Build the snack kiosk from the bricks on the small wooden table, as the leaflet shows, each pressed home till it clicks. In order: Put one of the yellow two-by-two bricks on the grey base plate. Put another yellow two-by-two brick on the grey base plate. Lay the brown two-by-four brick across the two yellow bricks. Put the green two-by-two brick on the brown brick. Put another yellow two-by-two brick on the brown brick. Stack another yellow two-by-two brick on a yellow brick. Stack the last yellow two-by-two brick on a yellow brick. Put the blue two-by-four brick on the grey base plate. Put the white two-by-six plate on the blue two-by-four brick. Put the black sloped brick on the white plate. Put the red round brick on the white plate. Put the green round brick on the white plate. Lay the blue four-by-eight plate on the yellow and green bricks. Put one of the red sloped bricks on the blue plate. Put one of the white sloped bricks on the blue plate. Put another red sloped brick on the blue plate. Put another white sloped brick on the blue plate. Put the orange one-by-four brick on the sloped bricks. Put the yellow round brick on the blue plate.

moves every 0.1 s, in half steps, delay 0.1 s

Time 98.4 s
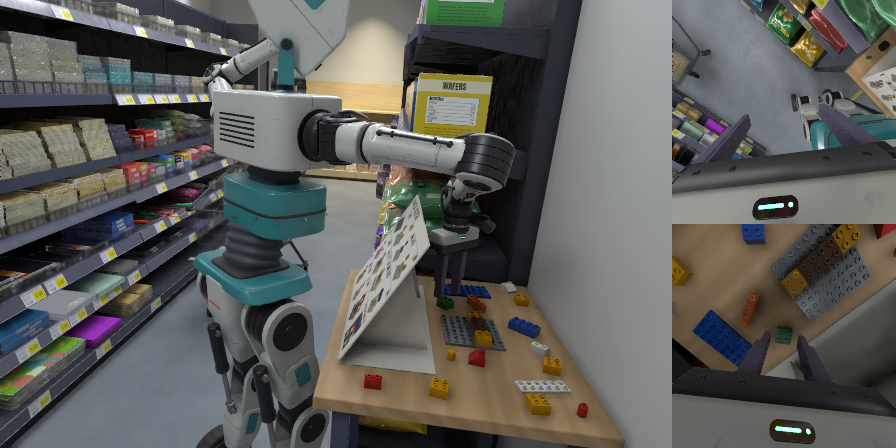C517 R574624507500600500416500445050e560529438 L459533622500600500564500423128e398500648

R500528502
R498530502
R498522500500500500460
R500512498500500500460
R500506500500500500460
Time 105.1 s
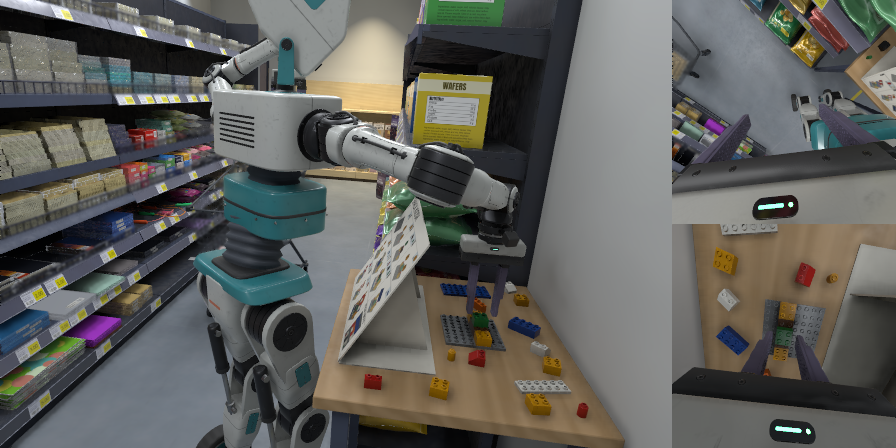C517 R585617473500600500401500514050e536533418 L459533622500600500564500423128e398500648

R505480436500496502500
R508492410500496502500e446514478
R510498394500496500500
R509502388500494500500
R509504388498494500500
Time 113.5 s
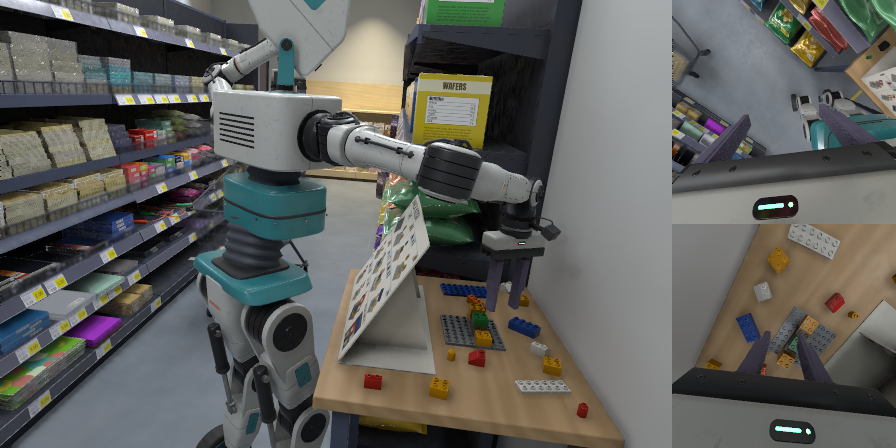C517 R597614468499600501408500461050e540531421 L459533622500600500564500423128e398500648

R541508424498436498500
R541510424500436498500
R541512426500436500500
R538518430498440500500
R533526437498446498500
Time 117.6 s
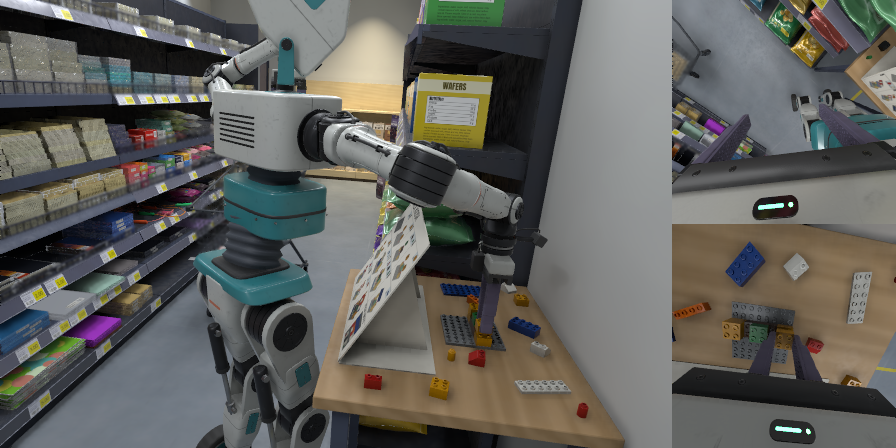C517 R582622463500600500486500401031e529532415 L459533622500600500564500423128e398500648

hold
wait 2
R502502500
R502506500500498500500
R502512500
R500514498
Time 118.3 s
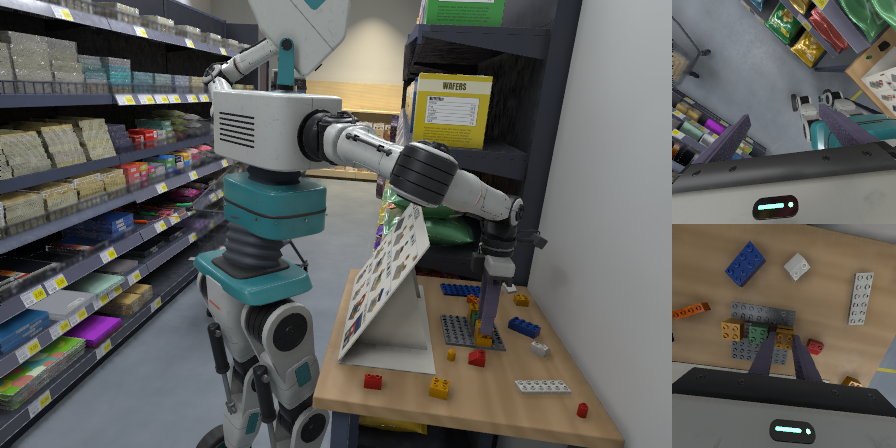C517 R583623463500600500486500401031e530531415 L459533622500600500564500423128e398500648

R500514498
hold
hold
R500508498
R500502498
R500502496
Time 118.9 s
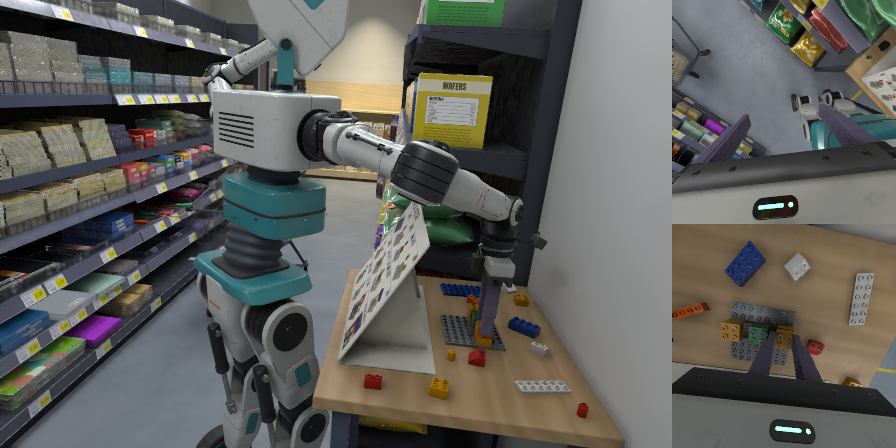C517 R583623463500600500486500401031e530531415 L459533622500600500564500423128e398500648

hold
R500500498
R502500502
hold
R500500500
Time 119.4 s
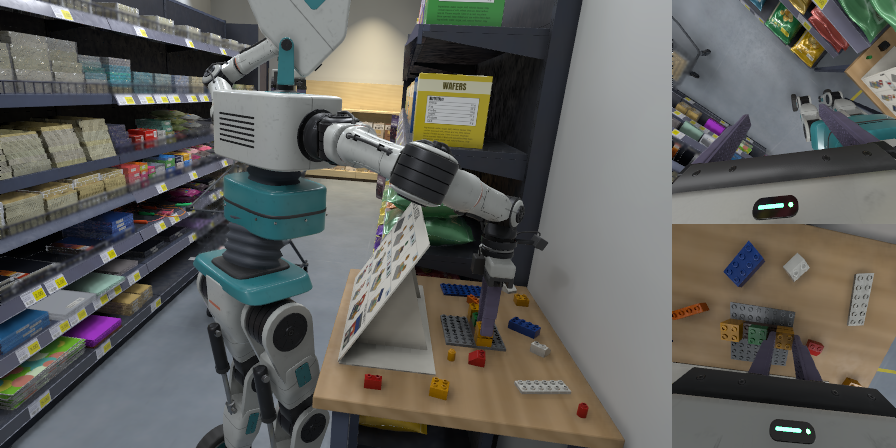C517 R583623463500600500486500401031e530531416 L459533622500600500564500423128e398500648

R498506500
R498510500
R498510500
hold
hold
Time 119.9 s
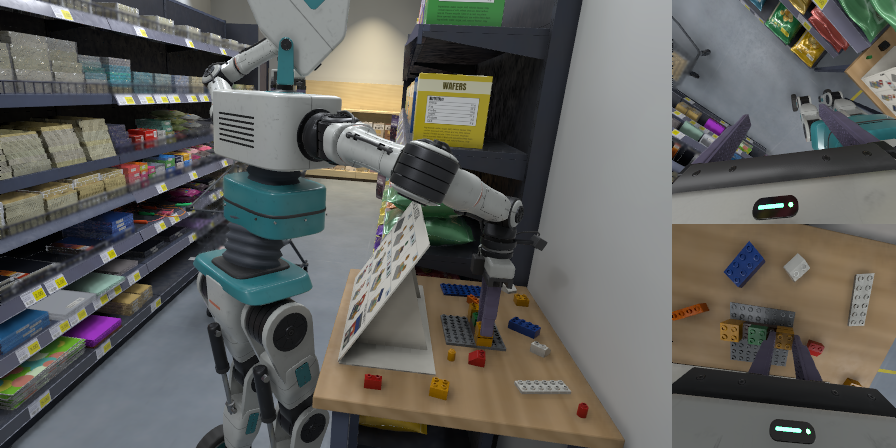C517 R583624463501600500486500401031e530531416 L459533622500600500564500423128e398500648

hold
R498512500
R498516500
R498514500
hold
hold
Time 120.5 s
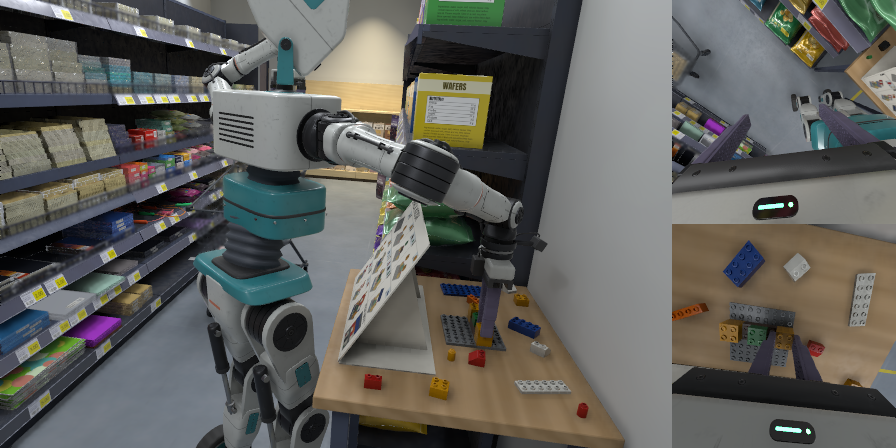C517 R583624463501600500486500401031e530531416 L459533622500600500564500423128e398500648

R498508500
R498502500500500502510
R498500500500500502509
hold
hold
R500496500
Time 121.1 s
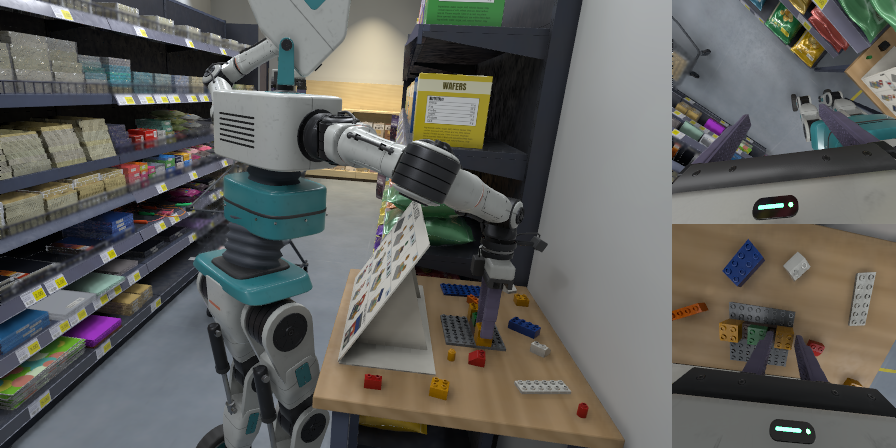C517 R583624463500600500486500401040e530531416 L459533622500600500564500423128e398500648

R500474500e490508497
R502454502
R513452514500500498500
R525464529500500498510
R546478556500502496500
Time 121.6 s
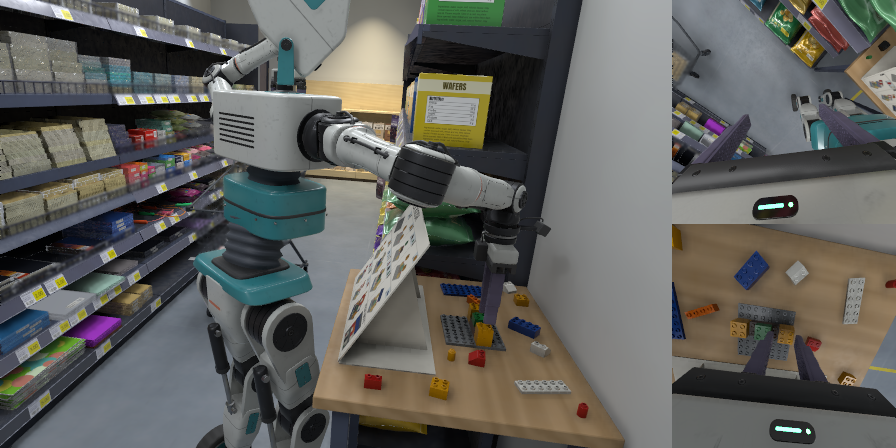C517 R585614466501600500486500401040e531532416 L459533622500600500564500423128e398500648

R564490576499502494500
R572498589499500494500
R576502593499500494500
R576506591499502492500
R576508591501502492500
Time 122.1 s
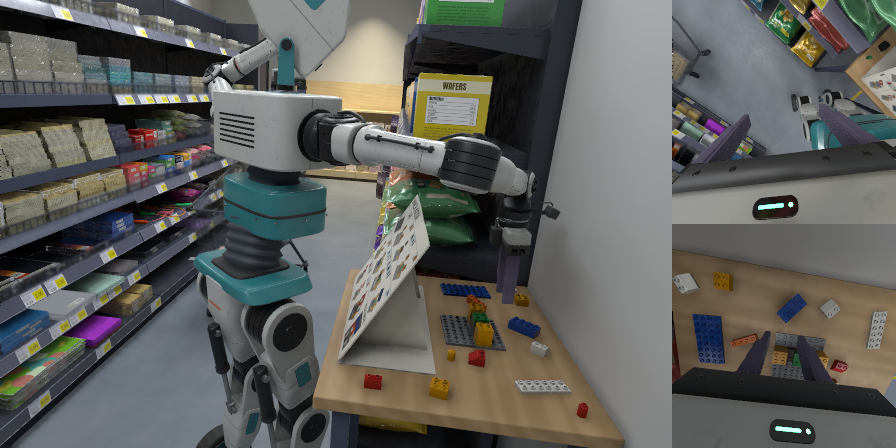C517 R607614492507600499485500401050e555528433 L459533622500600500564500423128e398500648

R576510591501500492500e572488589 Le500500500
R576514591499500492500
R573522585499500492500
R560534573499502492500
R541538549
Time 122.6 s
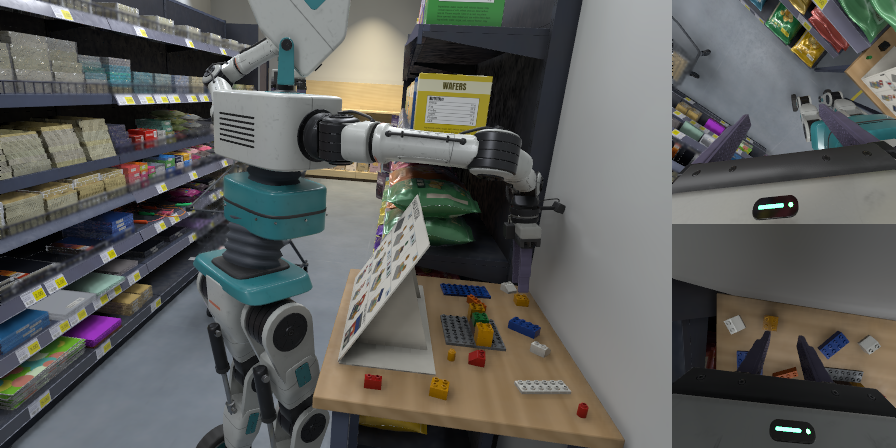C517 R624619513512599497484499401050e572528459 L459533622500600500564500423128e398500648

R522536523
R509522505
R502508500
hold
hold
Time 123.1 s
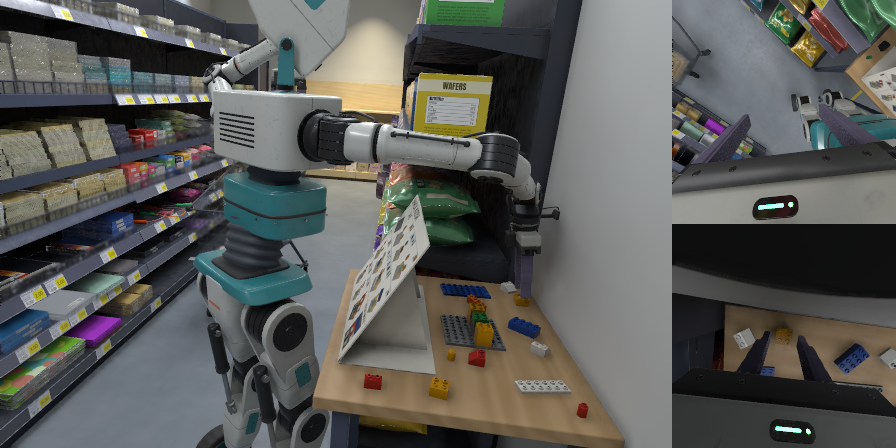C517 R627624516513599497484500401050e574530464 L459533622500600500564500423128e398500648

hold
hold
R500512500500498500500
R502526500
R502528500500498500500
R500520500500498500460
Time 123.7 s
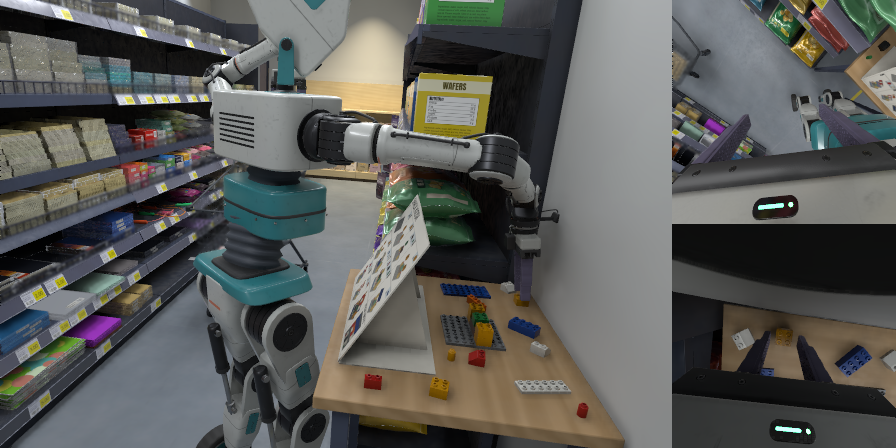C517 R627628516513599498485500401050e574532465 L459533622500600500564500423128e398500648

R498510500500500498460
R500506500500500498460
R500502500500500500500
hold
R500500500500500500469
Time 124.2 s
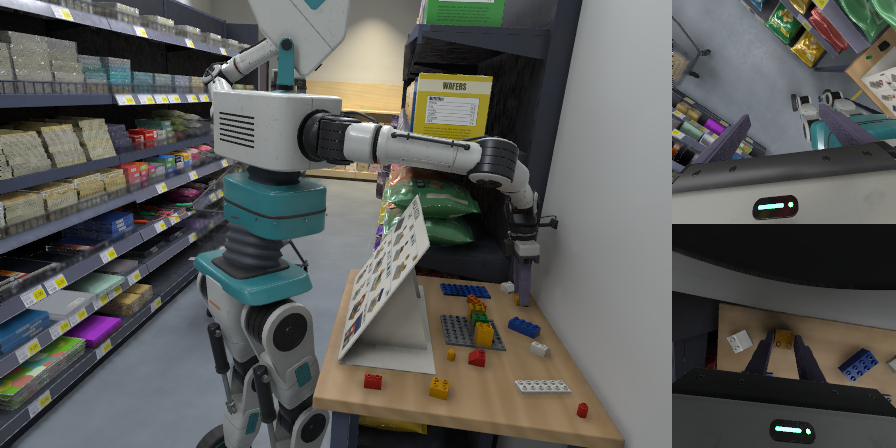C517 R627630516514599498485500401031e574532465 L459533622500600500564500423128e398500648

hold
R500500500
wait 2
R495482495
R483464488
R459458471
R437462454
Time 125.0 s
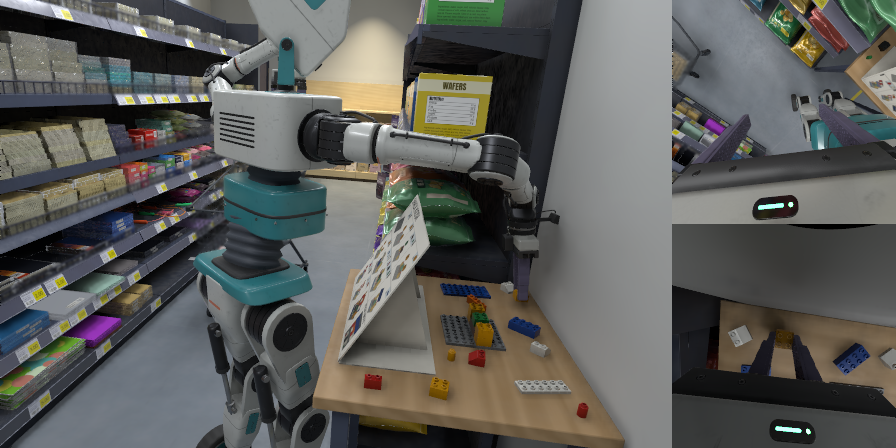C517 R623624513514599498485500401031e572530458 L459533622500600500564500423128e398500648

R420464440
R413464435
R409466433
R407470433
R411478435
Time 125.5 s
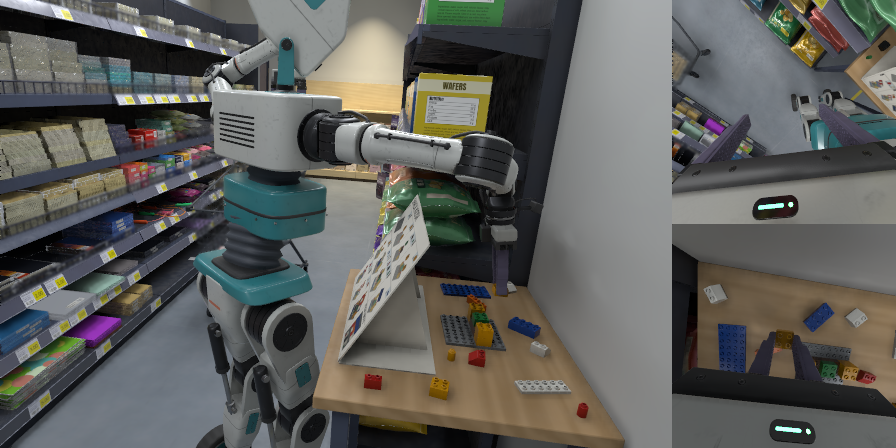C517 R599614496515599498485500401031e555529433 L459533622500600500564500423128e398500648

R420488442
R444508459e446510461
R470524478500498502500
R489520493
R496510496
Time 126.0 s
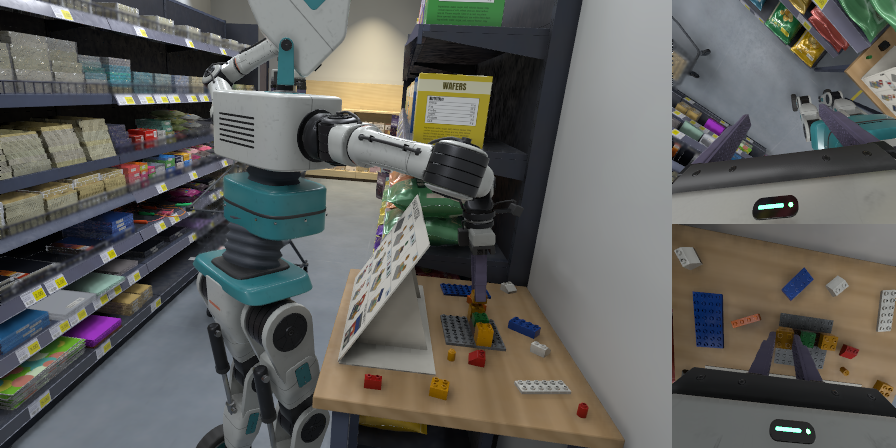C517 R586616487514599498486500401031e544530423 L459533622500600500564500423128e398500648

R498504498
R500504500
hold
hold
hold
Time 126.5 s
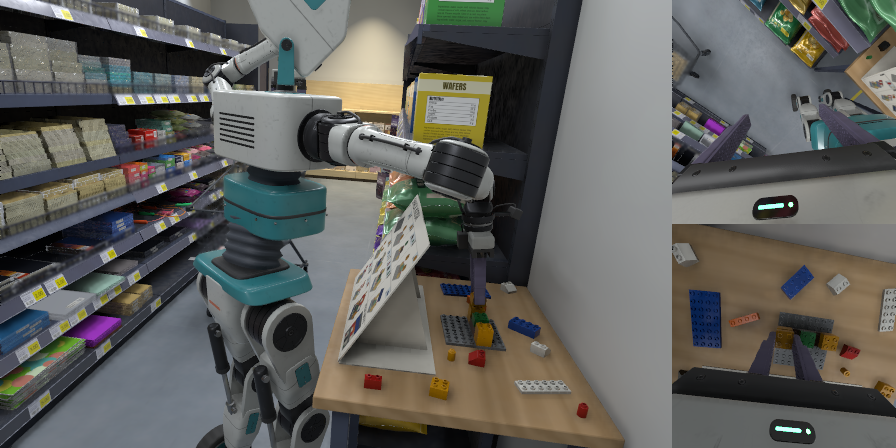C517 R586617487514599498486500401031e544530423 L459533622500600500564500423128e398500648

R498502500500502500500
R498504500
R500506500
R500506500
R500510500
R500512500
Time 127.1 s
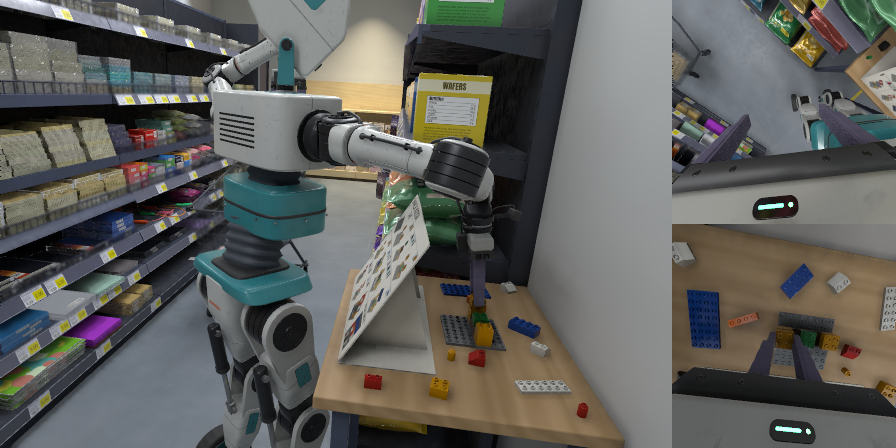C517 R586618487514599498485500401031e544530423 L459533622500600500564500423128e398500648

hold
hold
R500508500
R500502500
hold
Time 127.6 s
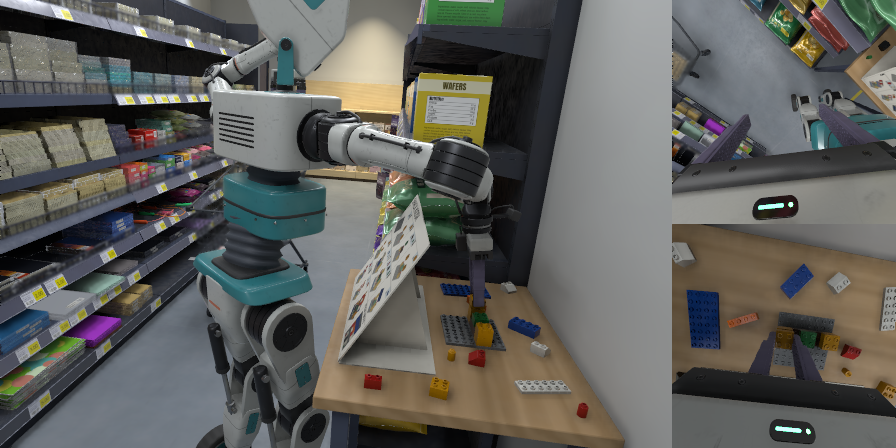C517 R586618487515599498485500401031e544530423 L459533622500600500564500423128e398500648

R498502502
R500502500
R500502496
R502502498
hold
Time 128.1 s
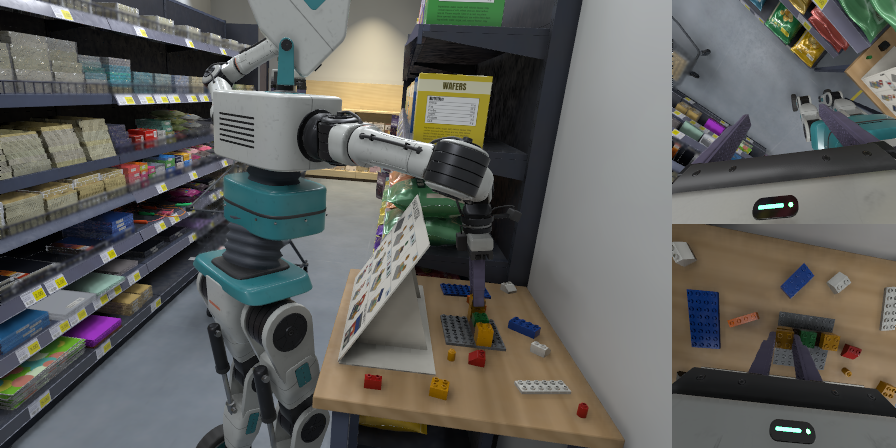C517 R586618486514599498485500401031e544530423 L459533622500600500564500423128e398500648

R500508502
R500512502
hold
hold
R500508500
R500502500
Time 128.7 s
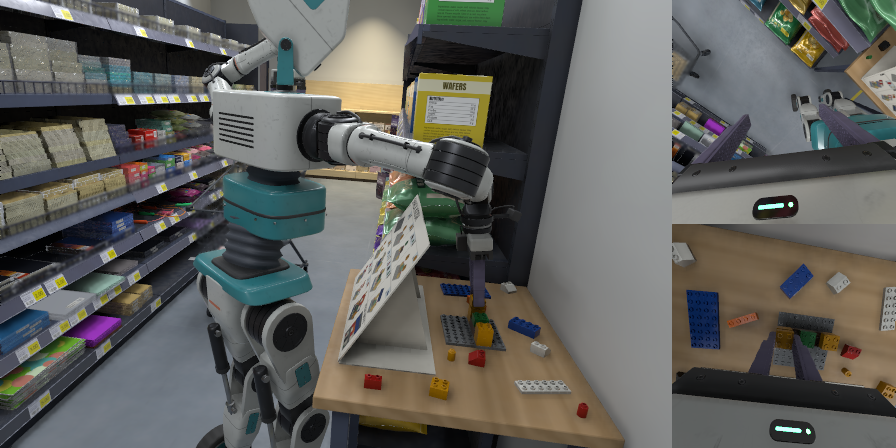C517 R586618486514599498485500401031e544530423 L459533622500600500564500423128e398500648

R500502504
R501502506
R502502502
R502502496
R498502498
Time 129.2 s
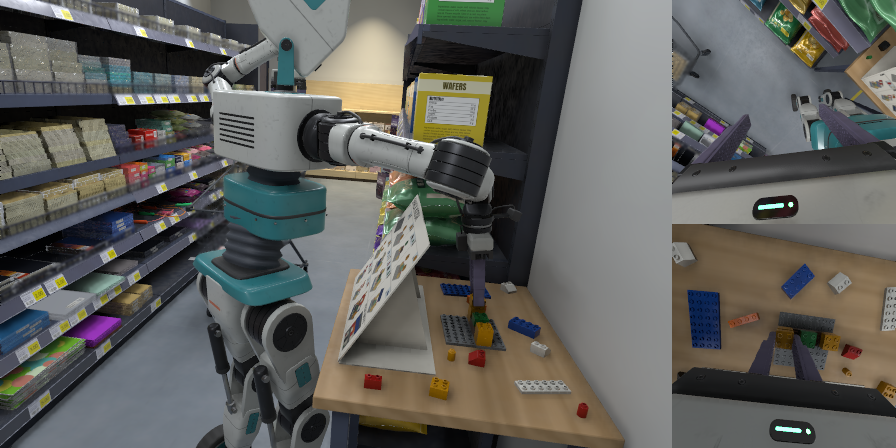C517 R586618487514599498485500401031e544530424 L459533622500600500564500423128e398500648

R496502502
hold
R500502500
R502506498
R502510498
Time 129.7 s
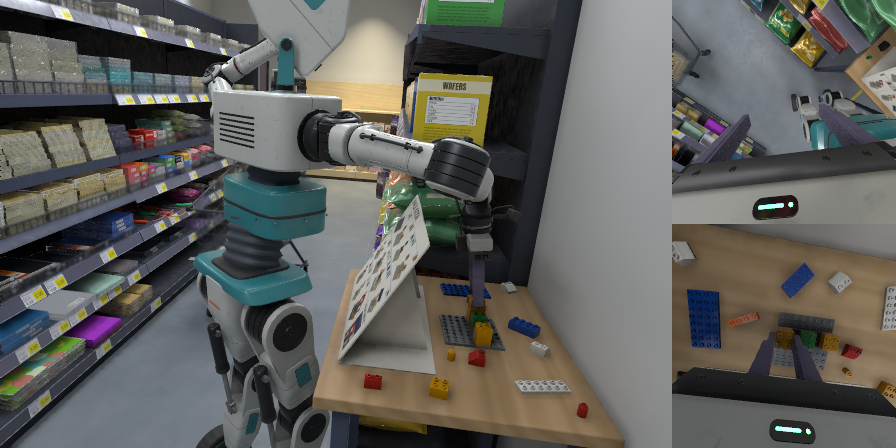C517 R586618487514599498485500401031e544530424 L459533622500600500564500423128e398500648

hold
hold
hold
hold
R502512498
R502516498
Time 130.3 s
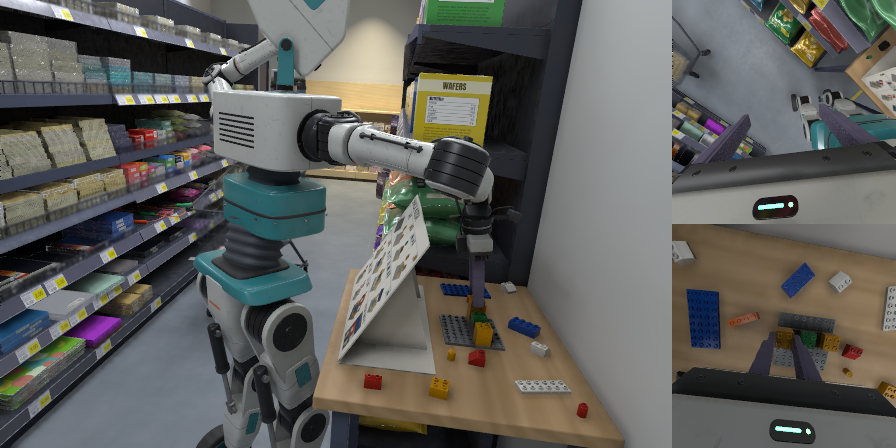C517 R586619487514599498485500401031e545530424 L459533622500600500564500423128e398500648

R502514498
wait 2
R502508498
R502502498500500502510
R502500498500500500509
hold
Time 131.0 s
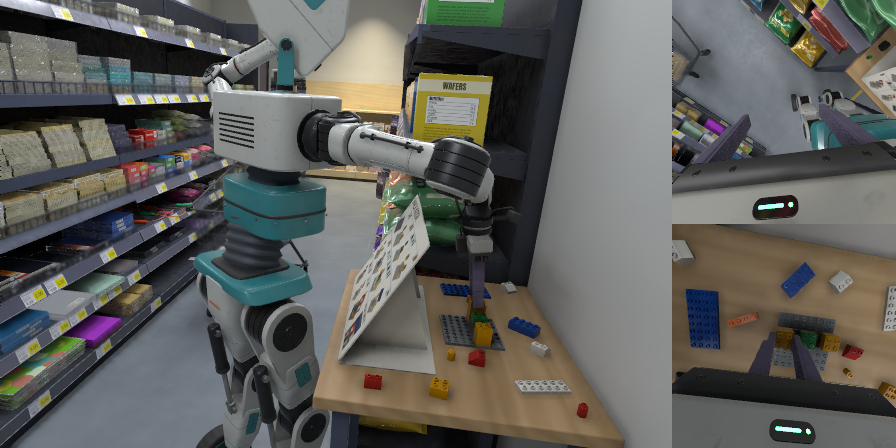C517 R586619487514599498485500401031e545530424 L459533622500600500564500423128e398500648

hold
hold
R500500500
R500496500500500500510
R500474500
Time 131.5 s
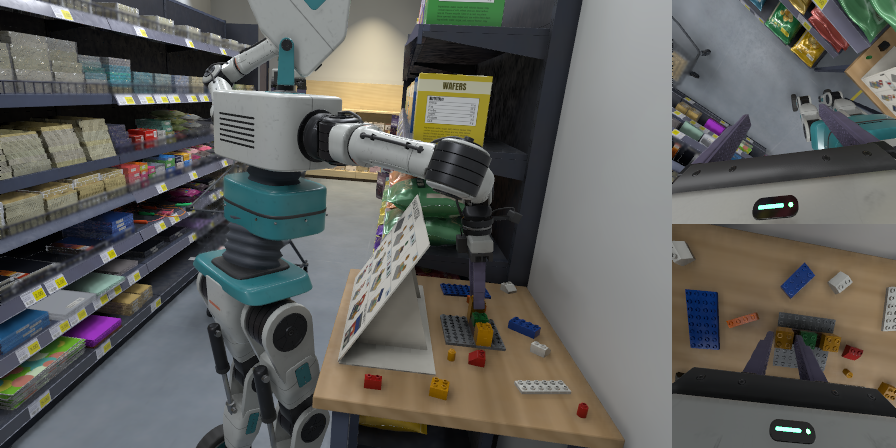C517 R586619487514599498485500401040e544530424 L459533622500600500564500423128e398500648

R500452500
R498440498
R493440489500502502500
R480448463500504504500e455518475
R465460438500506504500e430522464
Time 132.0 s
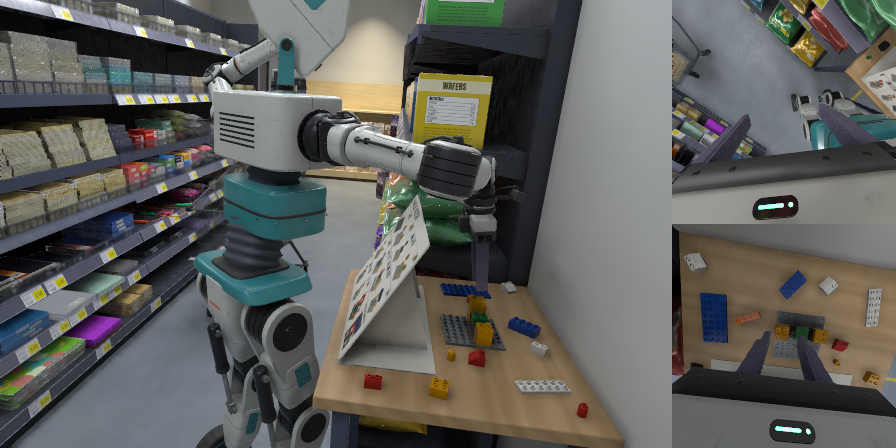C517 R583603481513599498483501401050e538532419 L459533622500600500564500423128e398500648

R453472418502508504500e406522461
R447480405499510506500e390522461
R447488403499510506500e387518471
R445498403501510508500e387512481
R445508403501510508500e389506489
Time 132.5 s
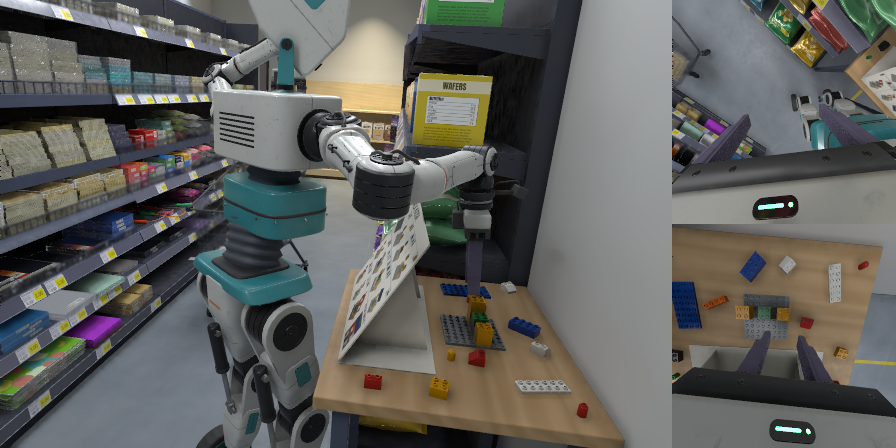C517 R569599456507600499474501403050e508537410 L459533622500600500564500423128e398500648

R447518401499510506500e392504497
R447526403499510506500e405504507
R450530410499508506500e416500510
R460532429500506504500e443484509
R470532446500506504500e470424500 Le500502500
